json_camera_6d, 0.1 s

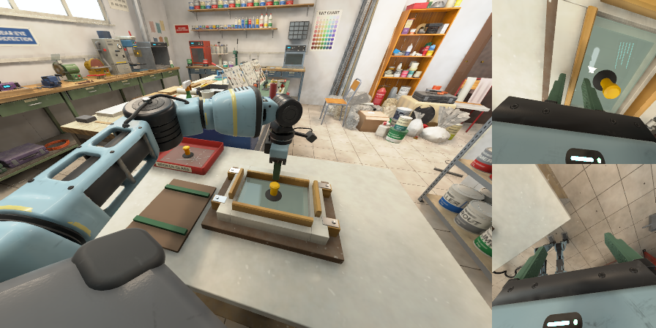R 463 208 106, 0 81 59, 82 34 -47, 110. L 103 28 549, 1 81 58, -26 57 -78, 32. Base. Camera 428, 0 -81 -59
{"right": {"position": [0.463, 0.208, 0.106], "rotation": [0.575, -0.480, 0.663, 0.818, 0.336, -0.466], "gripper": 0.110}, "left": {"position": [0.103, 0.028, 0.549], "rotation": [0.966, 0.144, -0.217, -0.260, 0.566, -0.782], "gripper": 0.032}, "base": [0.000, 0.000, 0.000]}

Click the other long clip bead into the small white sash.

{"right": {"position": [0.463, 0.208, 0.106], "rotation": [0.575, -0.480, 0.663, 0.818, 0.337, -0.466], "gripper": 0.110}, "left": {"position": [0.101, 0.007, 0.524], "rotation": [0.965, 0.145, -0.217, -0.261, 0.566, -0.782], "gripper": 0.032}, "base": [0.000, 0.000, 0.000]}
